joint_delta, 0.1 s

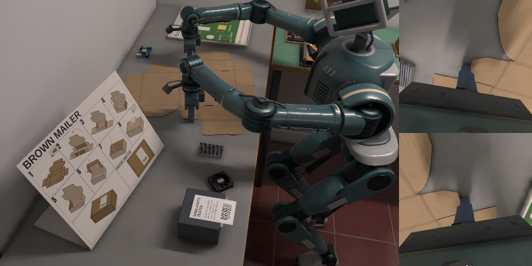R joints 91 40 -86 64 -98 97 -160, 582 -337 13, 1 -13 -99, 6 -99 13, 0. L joints 94 8 -91 61 -90 96 -124, 558 54 13, 0 11 -99, 7 -99 -11, 0. Torso joints 262. Base. Camera 506 1119 946, 1 -73 -69, -100 -3 1

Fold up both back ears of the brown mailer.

R500496499508501501508501 L502489501488501501500500 B500500500
